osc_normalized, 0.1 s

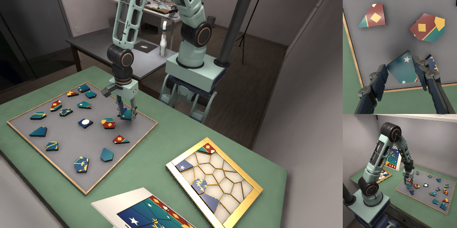R 406 -89 80, 0 0 -100, 17 -99 0, 53. Base. Camera 754 327 628, -62 -33 -71, -56 82 11

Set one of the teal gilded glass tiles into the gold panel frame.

[-0.019, 0.158, 0.005, 0.009, -0.008, -0.135, 0.32, 0.000, 0.000, 0.000]
